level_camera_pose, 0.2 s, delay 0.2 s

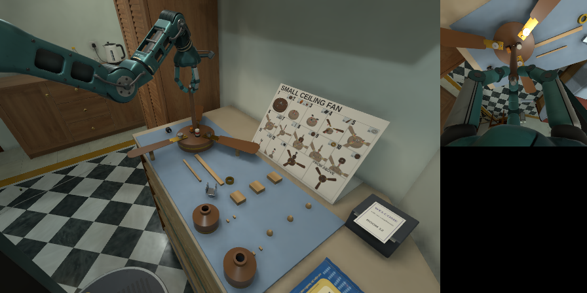R -125 291 810, 0 100 0, -33 0 -94, 16, tips 0 -16 152, 14 8 151, -14 8 152. Base. Camera 566, -1 58 81, 100 2 0
R469573453500600500467500406016t500500500i500500500m500500500 B500500500

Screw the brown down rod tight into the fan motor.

R469573453500600500513500401023t500497500i503502500m498502500
